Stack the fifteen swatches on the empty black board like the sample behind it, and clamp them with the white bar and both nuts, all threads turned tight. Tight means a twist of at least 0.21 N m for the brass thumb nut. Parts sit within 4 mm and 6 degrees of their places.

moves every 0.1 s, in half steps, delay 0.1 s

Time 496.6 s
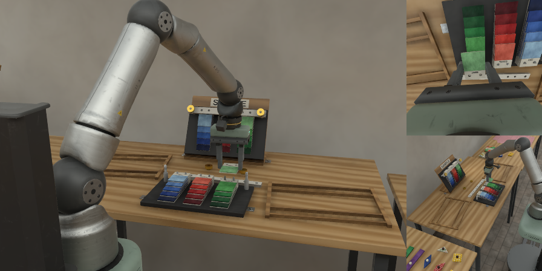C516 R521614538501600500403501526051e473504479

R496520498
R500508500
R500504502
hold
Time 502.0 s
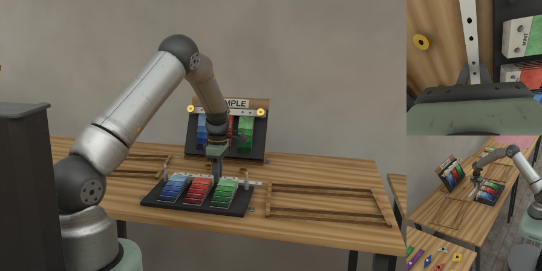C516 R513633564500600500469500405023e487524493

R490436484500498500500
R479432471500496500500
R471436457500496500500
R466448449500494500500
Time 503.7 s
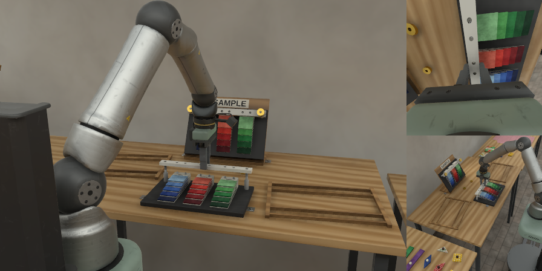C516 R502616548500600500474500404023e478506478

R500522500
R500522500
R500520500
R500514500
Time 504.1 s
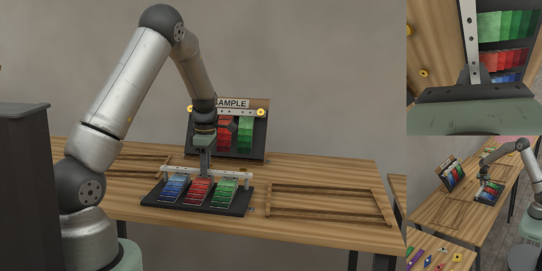C516 R502620548500600500474500403023e479507479

R498508500
hold
hold
hold
R500502500500500500512
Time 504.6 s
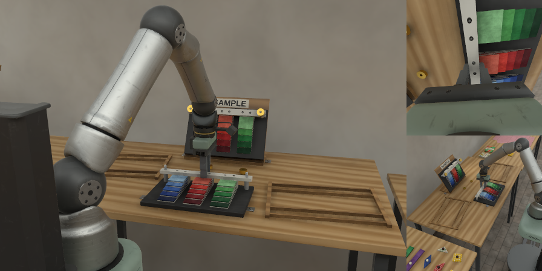C516 R502622548500600500474500403023e480508480

hold
hold
hold
R500488500
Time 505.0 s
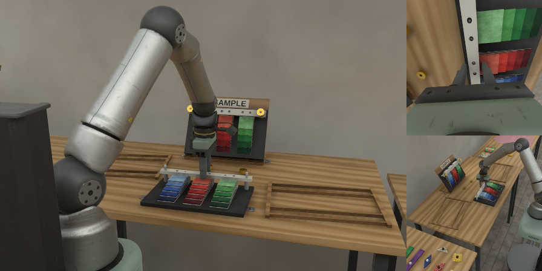C516 R502623548500600500474500403035e480508480

R500470500
R514462516500500500505
R543472543
R566488562500498500500
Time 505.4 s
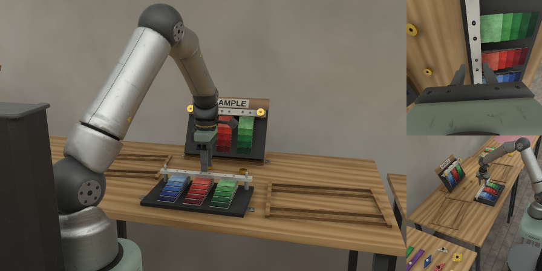C516 R505616551500600500474501403040e479507479

R572498566500496500500
R570508568500496500500
R570520570500496500500
R568528566500496498500
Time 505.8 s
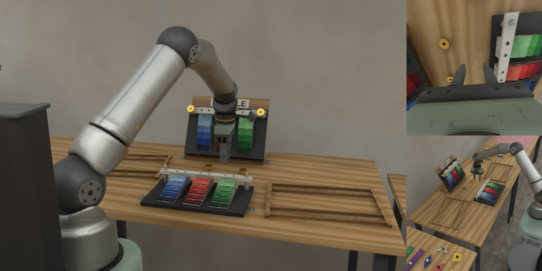C516 R520617566500600500477500403040e487519488

R566532562502496498500
R556528554502496500500
R539522539
R523512521
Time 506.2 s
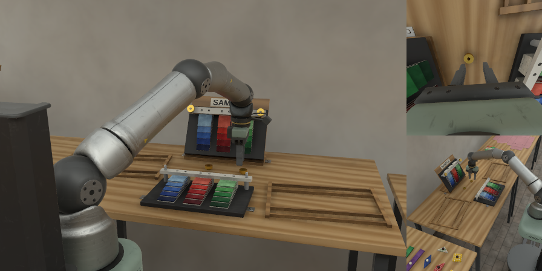C516 R533623579499600500480500402040e494539500

R510504510
hold
hold
hold
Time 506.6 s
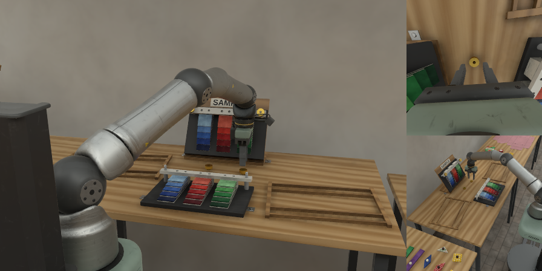C516 R535624581500600500480500402040e495545503

hold
hold
hold
hold
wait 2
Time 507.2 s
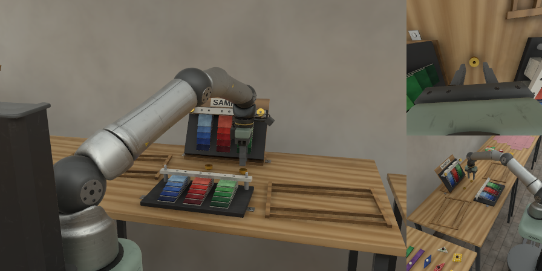C516 R535624581500600500480500402040e494545502

hold
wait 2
R502526500
R502548500
R500544500
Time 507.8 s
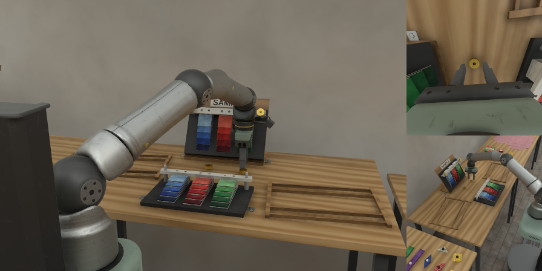C516 R535628581500600500480500402040e495546503

R500524500
R500510500
R500504500
hold
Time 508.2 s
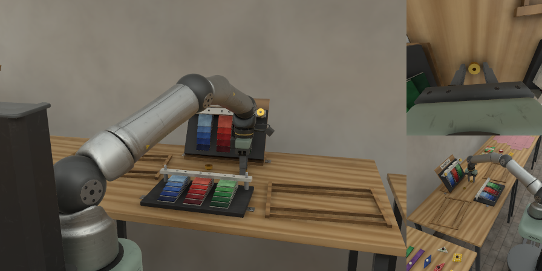C516 R535633581500600500480500402040e495549504

hold
R500500500500500500478
hold
hold
hold
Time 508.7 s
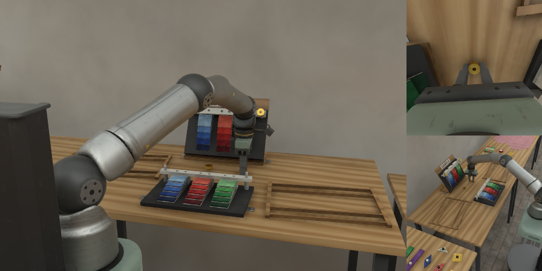C516 R535633581500600500480500402027e495548504

hold
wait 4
R500478500
R500454496500494500500
R499440466500468500500
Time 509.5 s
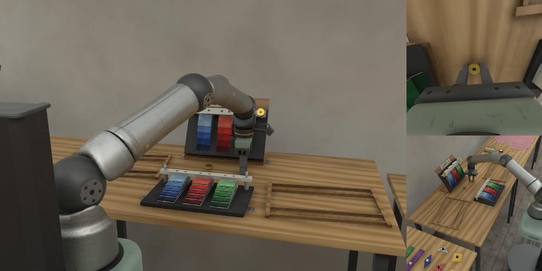C516 R535631581500600500480500402026e495548503

R498442434498440500500
R497440414500422500500
R495448408500414500500
R495462402498412500500
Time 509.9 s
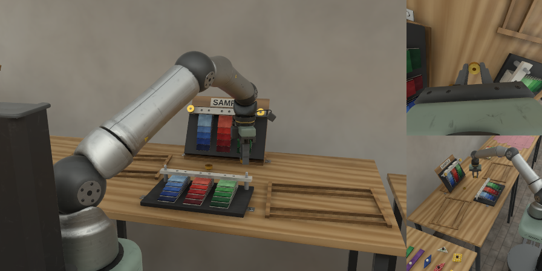C516 R535618568501600500520500402026e497531491

R495478400498414500500
R495492408498426502500
R498500424500442502500
R499504452500464500500e513488454
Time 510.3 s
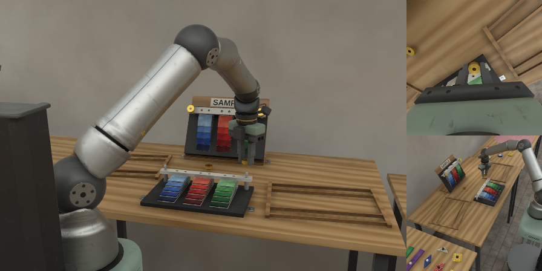C516 R534613547501600500574500433026e499517472

R499502476498482500500e513500472
R500502490e512504486
R500500496500498500500e510504490
hold
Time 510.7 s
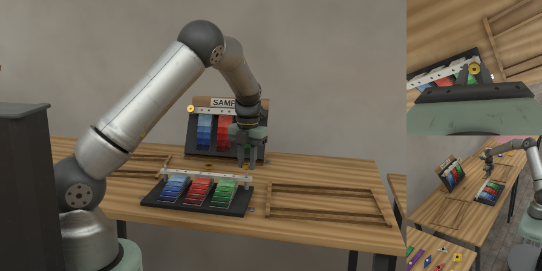C516 R534613540501600500585499448026e501516465

hold
hold
hold
hold
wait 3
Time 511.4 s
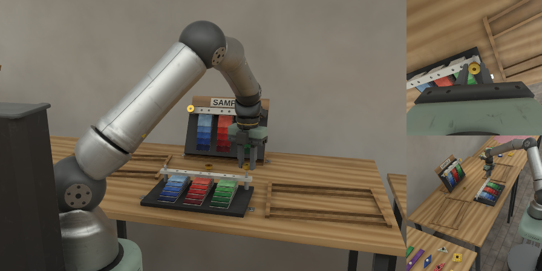C516 R534613540501600500585499448026e502516464

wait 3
R500506500
R500514500
R500516500500500502500
R500514500
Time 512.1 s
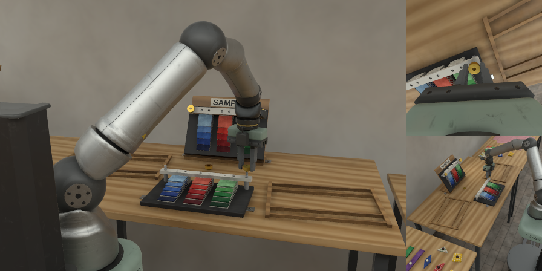C516 R534615540501600500585499448026e502517465

R500512500
R498512500
R498510500
R500508500
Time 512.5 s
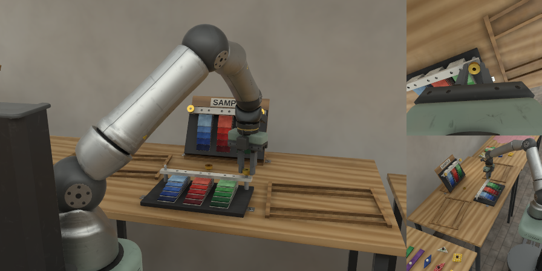C516 R534618540500600500585500448026e503518465

hold
hold
hold
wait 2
R500502500500508500500
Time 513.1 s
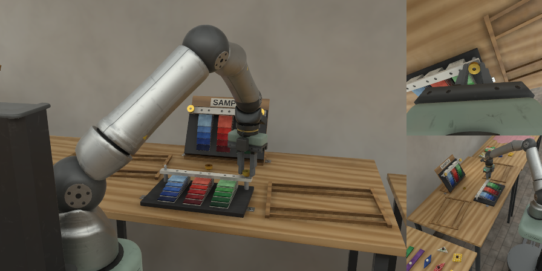C516 R534618540500600500585500448026e503518465

R500502500500548500500
R500502500500592500500
R500502500500612500500
R500502500500614500500
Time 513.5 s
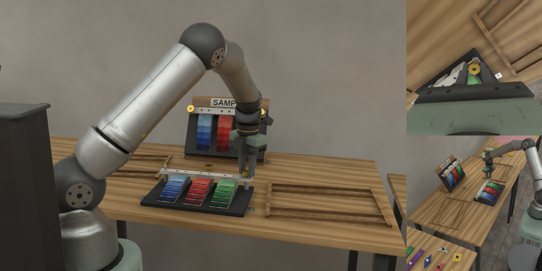C516 R534618540500600500561500421026e501517467

R500502500500614500500
R500502500500616500500
R500502500500616500500
R500502500500614500500
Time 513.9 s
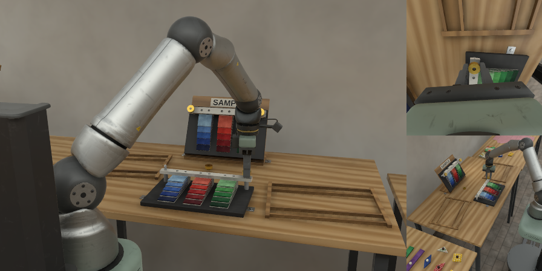C516 R534618539500600500477500403026e494514473

R500502500500614500500
R500502500500616500500
R500502500500616500500
R500502500500614500500
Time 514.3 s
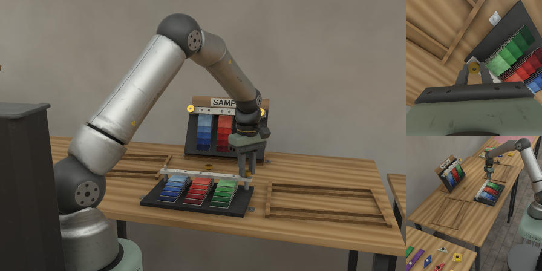C516 R534618539500600500410500456026e488512478

R500502500500614500500
R500502500500616500500
R500502500500616500500
R500502500500614500500
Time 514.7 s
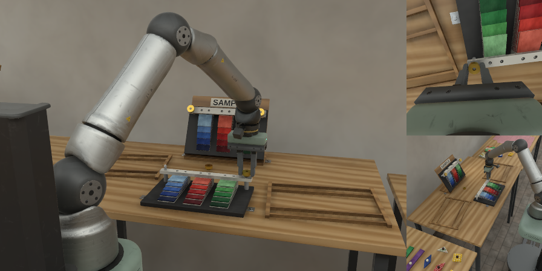C516 R534619539500600500409500542026e482512483

R500502500500614500500
R500502500500614500500
R500502500500614500500
R500502500500616500500
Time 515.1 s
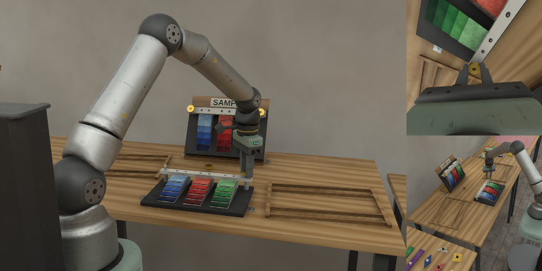C516 R534619540500600500475500597026e477512488

R500502500500616500500
R500502500500614500500
R500502500500614500500
R500502500500614500500
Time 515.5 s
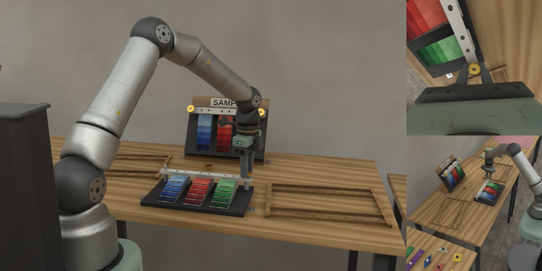C516 R534619540500600500559500581026e471514494

R500502500500614500500
R500502500500616498500
R500502500500616498500
R500502500500616500500
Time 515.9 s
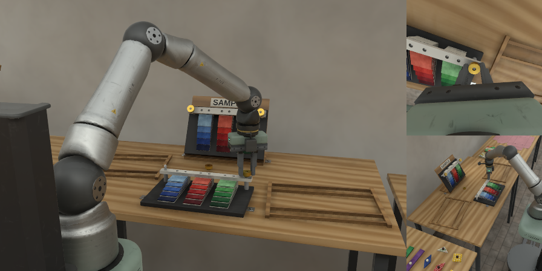C516 R534619540500600500600500505026e465517500

R500502500500614500500
R500502500500606500500
R500502500500566500500
hold
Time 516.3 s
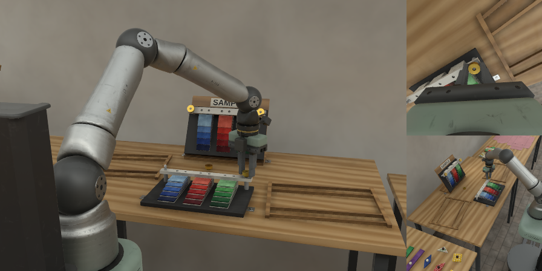C516 R534619540500600500569500427026e460521505

hold
R500502500500500500500
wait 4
R500502500500500500510
R500502500500500500509
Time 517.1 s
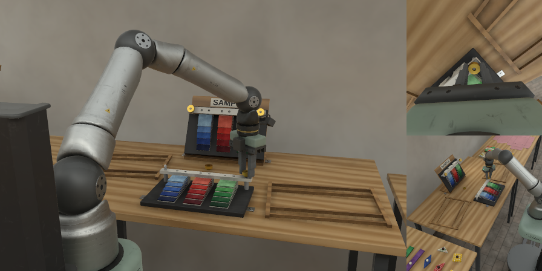C516 R534619540500600500562500421026e460522506

hold
hold
R500498500500478500500
R500498500500430500500
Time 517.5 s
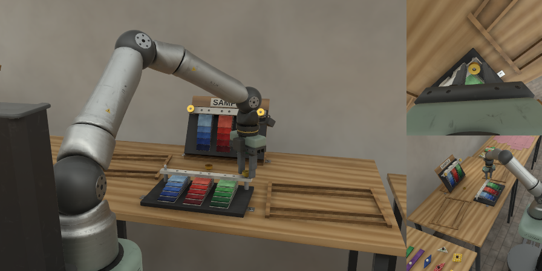C516 R534619540500600500563500423035e460522506

R502498500500396500500
R500498500500386500500
R500500500500384500500
R500498500500384500500
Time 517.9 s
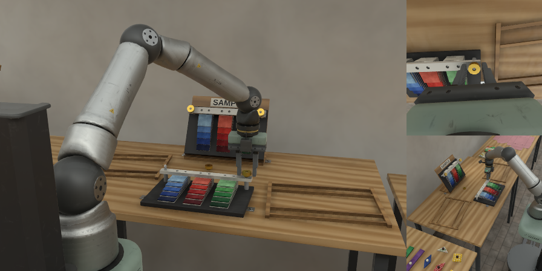C516 R534619540500600500599500489035e464518501

R500500500500384500500
R500500500500384500500
R500500500500384500500
R500498500500384500500
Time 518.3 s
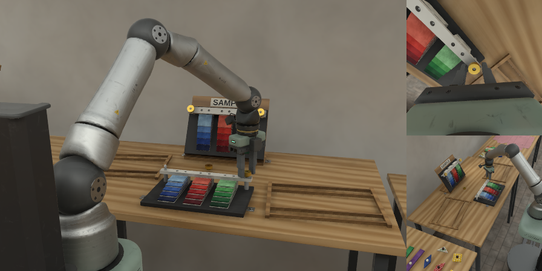C516 R534619540500600500570500571035e469515495

R500500498500384500500
R500500500500384500500
R500500500500384500500
R500500500500384500500
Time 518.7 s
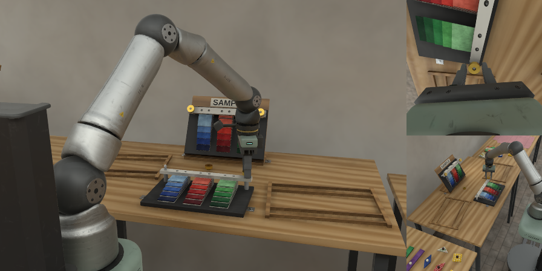C516 R534619540500600500488500599035e475513490

R500500500500384500500
R500500500498384500500
R500500500498384500500
R500500500500384502500
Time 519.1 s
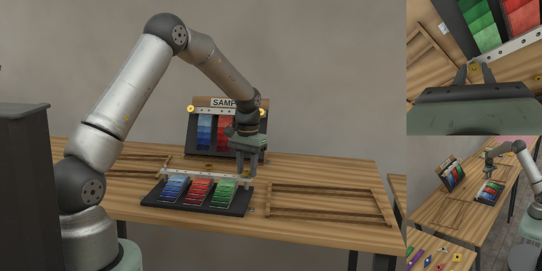C516 R534619540500600500415500553035e481512485

R500500500500384500500
R500500500500384500500
R498500500500384500500
R500500498500384500500
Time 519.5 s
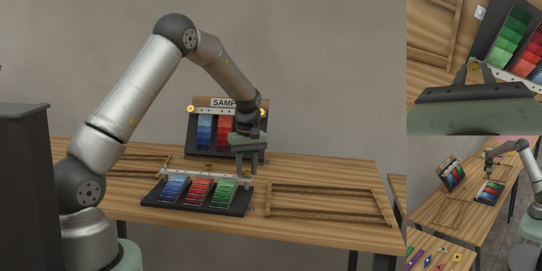C516 R534618540500600500406500467035e487512479

R500502500500384500500
R500502500500384500500
R500500500500384500500
R500500500500384500500
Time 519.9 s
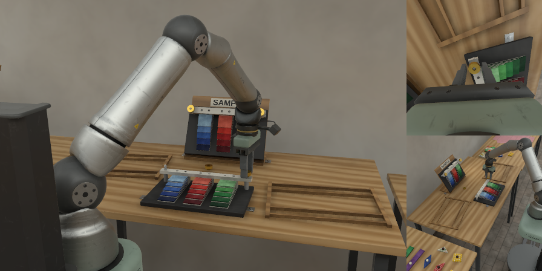C516 R534619540500600500467500406035e492513474

R500500500500384500500
R500500500500384500500
R500500500500406500500
R500500500500454500500
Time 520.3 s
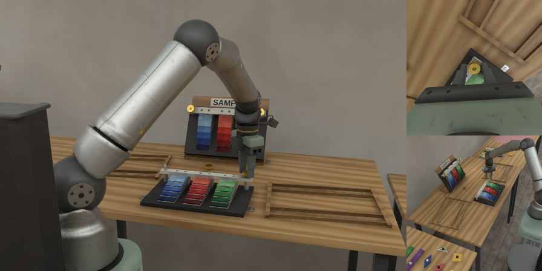C516 R534619540500600500552500414035e498515469

R500500500500488500483
hold
hold
hold
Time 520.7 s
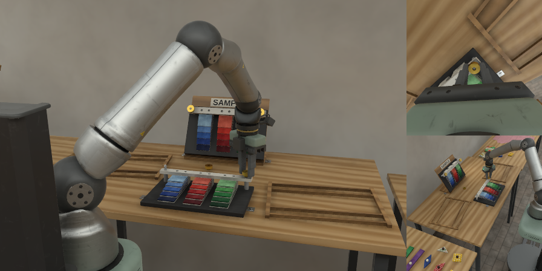C516 R534619540500600500562500421026e500516468

R500500500500524500500
R500502500500570500500
R500502500500604500500
R500502500500616500500
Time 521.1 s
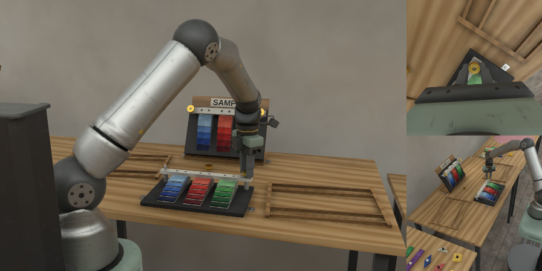C516 R534619539500600500530500405026e498515470

R500502500500616500500
R500502500500616500500
R500502500500616500500
R500502500500616500500
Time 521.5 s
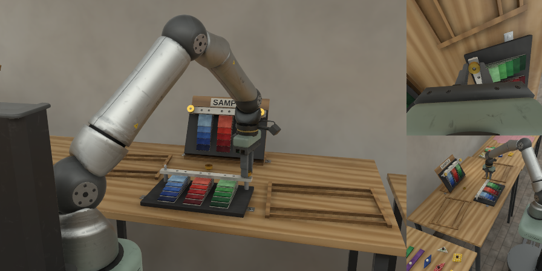C516 R534619539500600500445500417026e492513475

R500502500500616500500
R500502500500616500500
R500502500500616500500
R500502500500616500500
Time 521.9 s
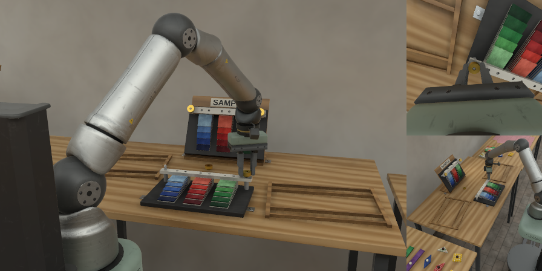C516 R534619540500600500400500491026e486512480

R500502500500616500500
R500502500500616500500
R500502500500618500500
R500502500500618500500
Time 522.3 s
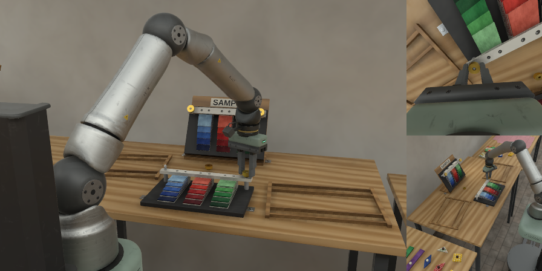C516 R534619540500600500431500572026e480512485

R500502500500616500500e481504521
R500502500500616500500
R500502500500616500500
R500502500500616500500
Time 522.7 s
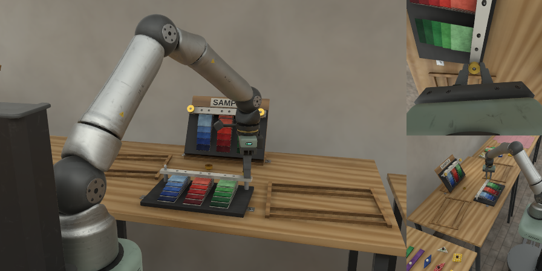C516 R534619540500600500514500599026e475513490

R500502500500616500500
R500502500500616500500
R500502500500616500500
R500502500500616500500
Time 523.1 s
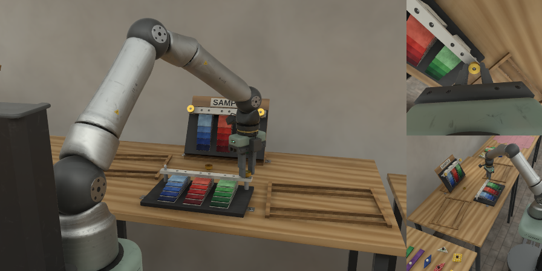C516 R534619540500600500586500551026e469515495

R500502500500616500500
R500502500500616500500
R500502500500616500500
R500502500500616500500
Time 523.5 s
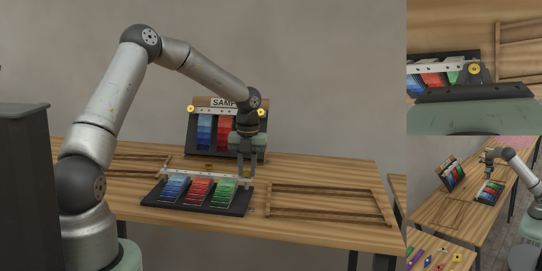C516 R534619540500600500594500465026e464518501

R500502500500594500500
R500500500500548500500
hold
hold
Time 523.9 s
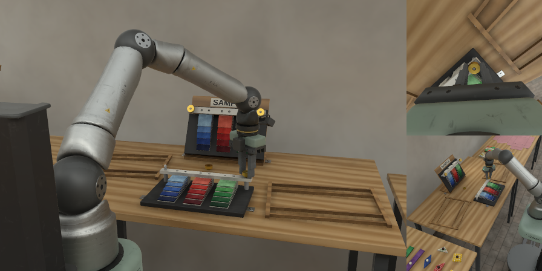C516 R534619540500600500561500421026e459521506

R500500500500498500510
R500500500500498500509
hold
hold
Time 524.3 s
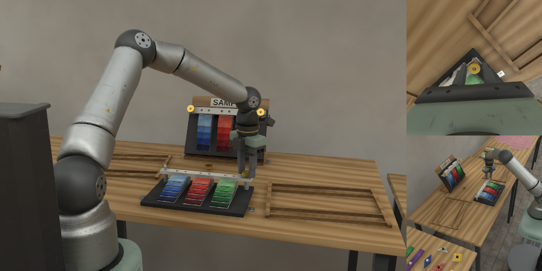C516 R534619540500600500562500421035e459521505

R500500500500496500500
R500502500498456500500
R500502500498410500500
R500500500500388500500
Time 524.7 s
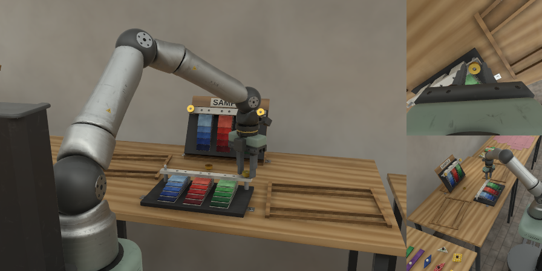C516 R534619540500600500579499438035e460521505

R500498500500384502500
R500498500500384502500
R500500500500384500500
R500500500500382500500
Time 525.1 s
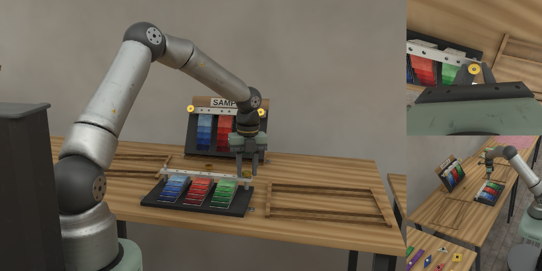C516 R534619540500600500597500522035e466517499

R500500500500384500500
R502500500500384500500
R500500500500384502500
R500500500500384502500
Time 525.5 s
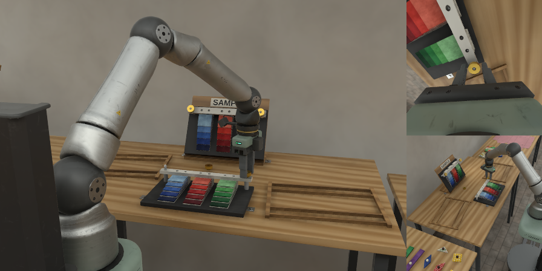C516 R534619540500600500543500590035e472514493

R500500500500384500500
R498500500500384500500
R500500500500384500500
R500500500500384500500
